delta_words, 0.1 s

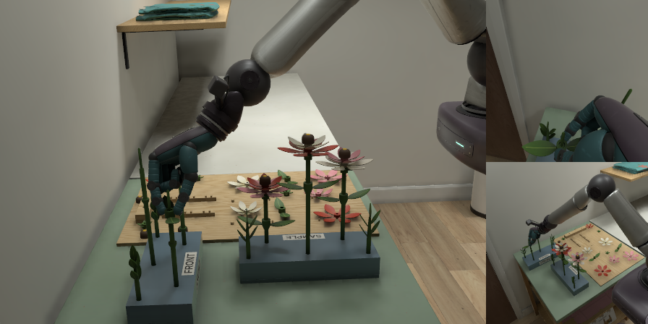R -128 348 786, -7 87 -49, -99 0 14, 3, tips 15 35 125, 16 60 126, 6 44 65, -10 42 58, -22 41 52. Base. Camera 532, -1 33 94, 100 4 0

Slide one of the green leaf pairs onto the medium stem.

R left 1 down 28 close 3t501508498i501493498m500500500r500499500l501499501
